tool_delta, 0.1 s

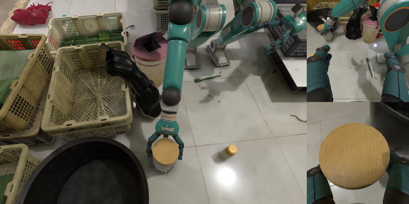R 38 671 177, -10 70 -71, -99 -1 14, 102, tips 0 -63 145, 12 56 147, -12 56 147. L 428 435 575, -86 50 -9, -9 3 100, 126, tips 0 75 145, 12 -74 147, -12 -74 147. Camera 800, -1 85 53, 100 1 0

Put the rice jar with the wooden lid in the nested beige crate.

R497500500500499500517t500492500i500510500m500510500 L500500500
